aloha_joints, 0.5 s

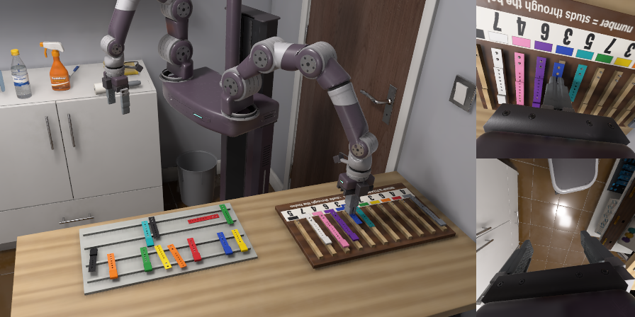R joints 3 -3 31 126 0 26 -3, 307 -202 179, 1 0 -100, 0 100 0, 94. L joints 99 42 27 77 1 35 -32, -10 634 62, 1 0 -100, -93 38 -1, 2. Torso joints 721. Base. Camera 1026 1266 950, -57 -63 -53, -76 65 3
[1.732, 0.728, 0.467, 1.338, 0.016, 0.608, -0.558, 0.02, 0.056, -0.059, 0.533, 2.202, -0.005, 0.461, -0.050, 1.00, 0.721, 0.000, 0.000, 0.000]

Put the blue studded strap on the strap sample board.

[1.738, 0.759, 0.461, 1.310, 0.001, 0.605, -0.554, 0.00, 0.055, -0.060, 0.533, 2.202, -0.007, 0.461, -0.047, 1.00, 0.721, 0.000, 0.000, 0.000]
